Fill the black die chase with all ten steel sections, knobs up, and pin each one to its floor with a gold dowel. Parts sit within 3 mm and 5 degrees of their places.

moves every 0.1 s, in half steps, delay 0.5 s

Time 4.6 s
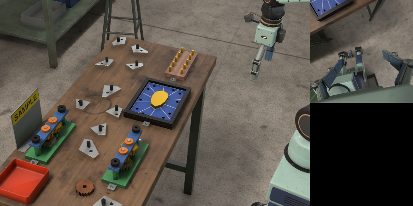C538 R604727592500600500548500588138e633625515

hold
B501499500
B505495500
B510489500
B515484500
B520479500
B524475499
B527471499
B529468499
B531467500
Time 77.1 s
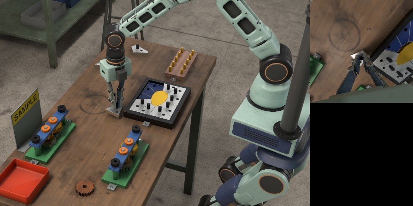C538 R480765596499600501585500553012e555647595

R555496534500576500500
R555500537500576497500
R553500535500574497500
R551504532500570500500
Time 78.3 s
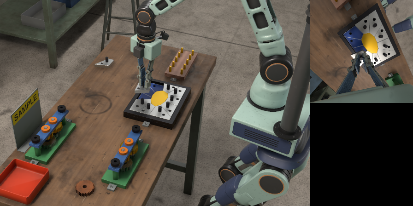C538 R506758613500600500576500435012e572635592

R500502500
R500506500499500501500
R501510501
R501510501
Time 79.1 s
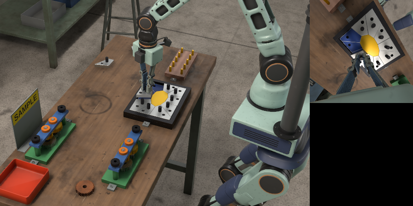C538 R507763613500600500573500432012e570636593

R500506500
R500502500
hold
hold
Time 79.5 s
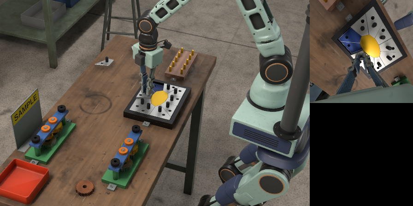C538 R507766613500600500573500432012e569637593

R500502500500500500510
R500502500500500500508
hold
R500500500
R500494500
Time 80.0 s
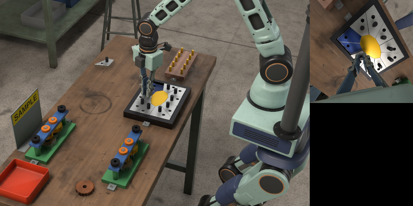C538 R507767613500600500573500432012e568638593

R500486500
R500472500
R499456501
R494450511500494500505
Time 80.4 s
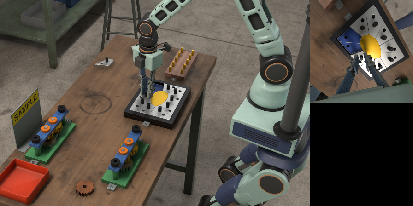C538 R507768613500600500573500432020e568638593

R483456526501486499500
R469470547501474499500
R454486566501460499500
R443496583501452499500
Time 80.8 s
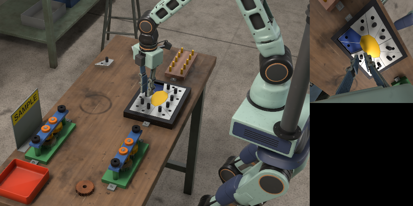C538 R507763613500600500573500432020e571636592

R437502594504446499500
R434502597504444499500
R434500597503444500500
R434500600504442502500
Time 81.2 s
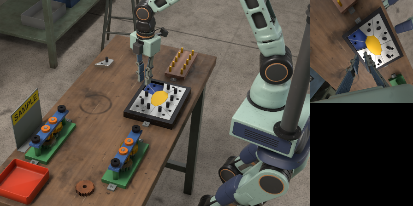C538 R502755621500600501582500443023e569637596

R435500596504444502500
R434500597505444503500
R434500594504444504500
R443506583503452503500
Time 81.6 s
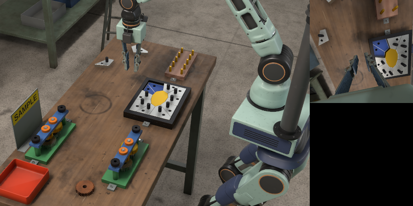C538 R488755641501600503598499481025e557648608

R456516564503462503500
R468522542503474503500
R482520522503488503500
R491514508501496501500
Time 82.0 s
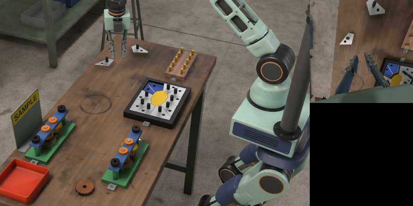C538 R474755663499600506597499524025e548663621

R497504503501498501500
R500500500
hold
hold
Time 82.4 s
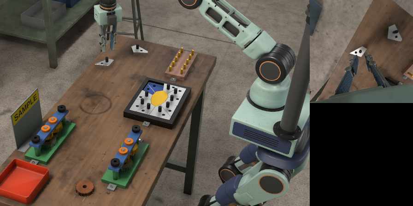C538 R466758675497600506588500547025e543677628

hold
R500510500
R500520500
R499530499
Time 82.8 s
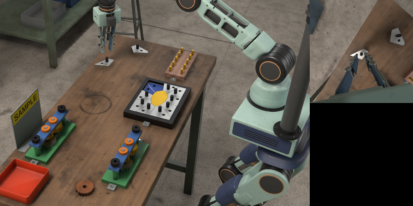C538 R465759676496600506587500549025e543677628

R499536499501500499500
R500536500
R500532500
R500522500
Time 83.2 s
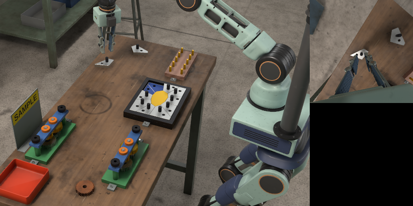C538 R465761676496600506587500549025e543678628

R500514500
R500508500
hold
hold
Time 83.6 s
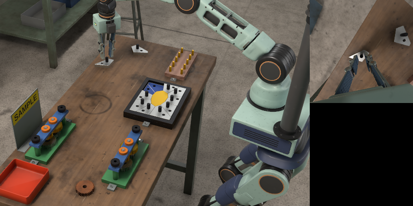C538 R465768676497600507587499549025e542680628

R500500500500500500475
hold
hold
hold
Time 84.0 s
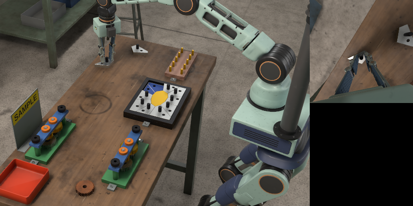C538 R465771676497600507587499549025e541681628

hold
hold
hold
hold
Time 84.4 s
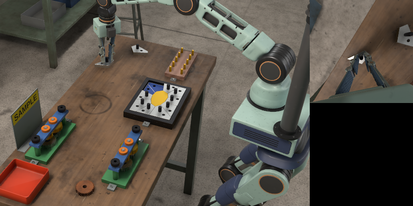C538 R465771676497600507587499549012e541681628

R500490500
R503478497500502500500
R509458489500510500500
R520442477500522500500
R533426459500538500500
R547420444500554500500e540408458
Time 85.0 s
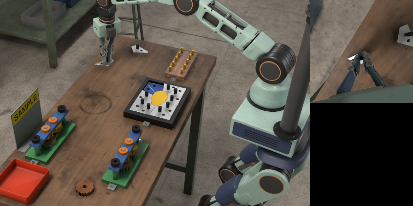C538 R465771676497600507587499549012e541681628

R559430434500566500500
R566450427500572500500
R566472424499576499500
R566484421497578500500
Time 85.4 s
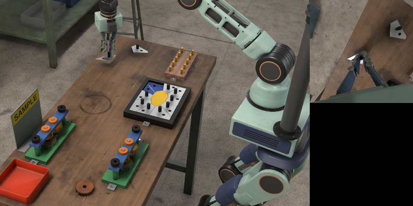C538 R469760671498600508594500533012e545669624

R568494423499576499500
R568498423499576499500
R565506423499576499500
R565514426499574499500
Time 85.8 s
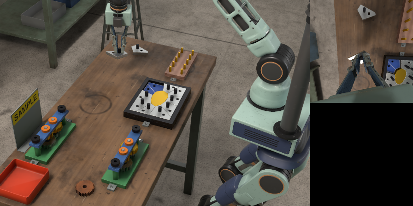C538 R483748655501600508598501480012e556650611

R559528431499568499500
R553538439497562500500
R538544455499546499500
R526542472499530499500
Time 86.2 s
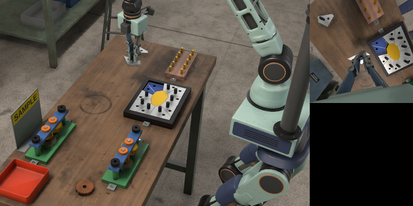C538 R497749638504600506571501429012e565640599

R511530488500514500500
R504518496
R501508499
hold
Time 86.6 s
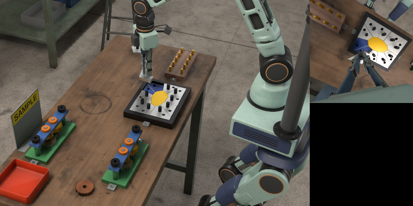C538 R509757625506600503533500405012e569637592

hold
hold
R500500500
R501504501
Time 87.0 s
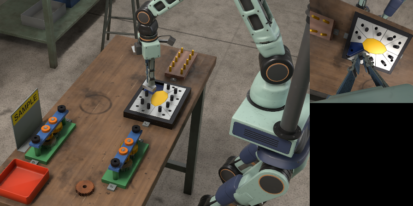C538 R511762623507600502527500404012e568637592

R501508501499498499500
R500510500
R500514500500500500500
R500514500
R500514500
R499512499
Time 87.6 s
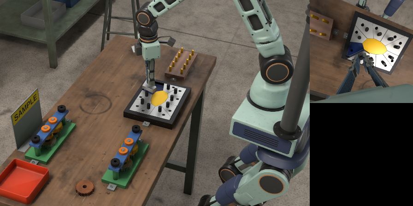C538 R511763623507600502527500404012e567638592

R500506497
hold
hold
hold
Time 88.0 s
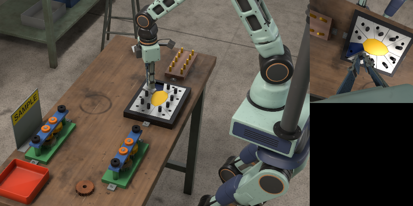C538 R511766623507600502527500404012e565639593

R500500500500500500510
R500500500500500500508
hold
hold
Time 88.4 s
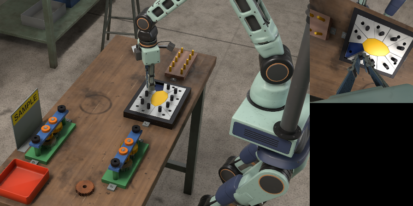C538 R510767623507600502527500404012e565639593

R500496500
R500486500
R499470501500500500505
R500450503
R499444517
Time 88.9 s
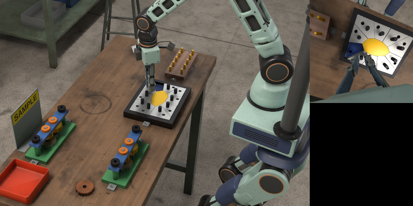C538 R510767623507600502527500404020e565639593

R494448538499502501500
R488464565499504501500
R482480591500504503500
R480494609500504503500
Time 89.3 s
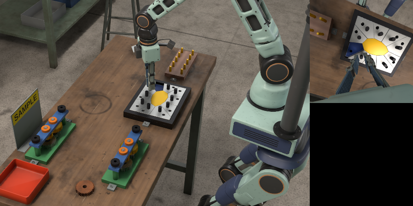C538 R510763623507600502527500404025e568637592

R480500618500504503500
R479500621500506503500
R478500625500506503500
R476502623501504504500
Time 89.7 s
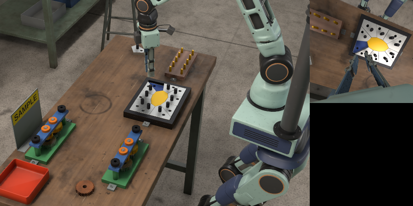C538 R509753634506600501526500403025e568638596

R478502622501504504500
R479502621501506504500
R478508616501506504500
R480518604
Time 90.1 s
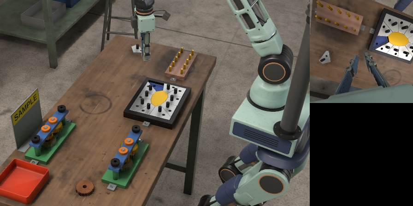C538 R504752660504600500522499402025e560646609

R484530584503502503500
R489532556503502503500
R493524531503502503500
R495512512
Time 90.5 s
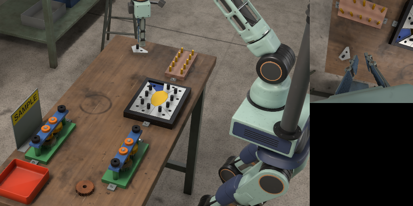C538 R499753687502600499518499402025e553661626

R498504504
hold
hold
R499508499
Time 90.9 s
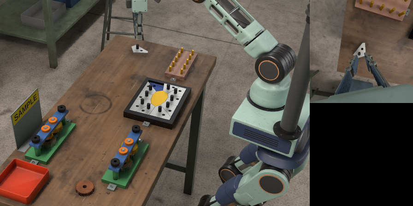C538 R497759703501600500516500401025e551674636

R499518499
R499530499
R499536499
R500538500
